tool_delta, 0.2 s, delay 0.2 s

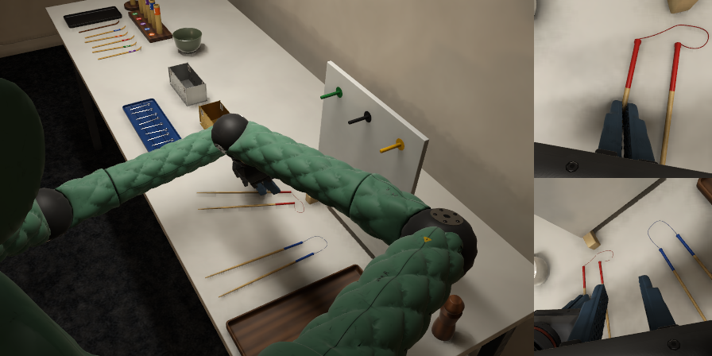R 28 867 964, 45 86 23, 15 18 -97, 36. L 2 1029 1114, 36 93 1, 3 0 -100, 5. Camera 1044, 1 66 75, 100 -2 0

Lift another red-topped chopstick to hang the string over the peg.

R487474523494496498497 L503483486495502512496
